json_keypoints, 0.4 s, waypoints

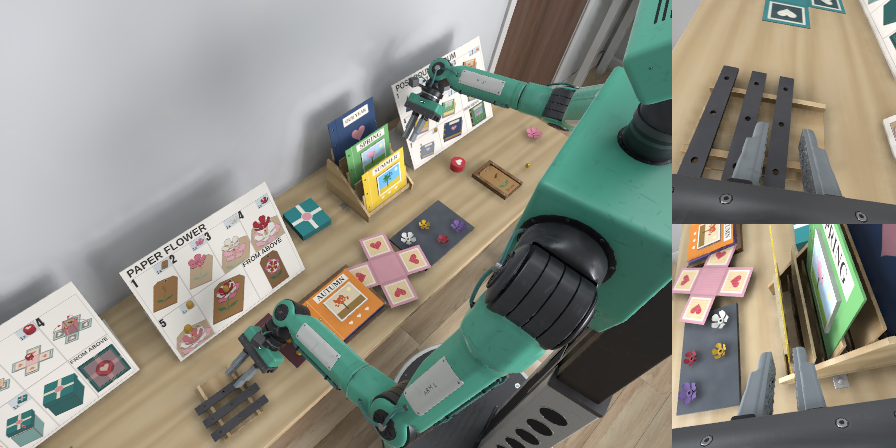R 585 -373 989, 0 72 -70, 96 -18 -19, 17. L 542 473 859, 22 82 -53, 97 -25 2, 28. Base. Camera 112 671 2068, 34 -48 -81, -80 -60 1
{"right": {"points": [585.3, -458.8, 1072.2, 567.3, -369.2, 992.3, 603.1, -376.0, 985.2]}, "left": {"points": [515.7, 375.6, 922.7, 565.7, 467.4, 859.0, 519.1, 479.6, 858.2]}, "base": [0.0, 0.0, 0.000]}

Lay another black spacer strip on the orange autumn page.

{"right": {"points": [585.6, -458.7, 1072.1, 567.6, -369.1, 992.2, 603.3, -375.9, 985.1]}, "left": {"points": [519.9, 394.2, 890.9, 569.9, 486.0, 827.1, 523.3, 498.2, 826.4]}, "base": [-0.1, -0.1, 0.000]}
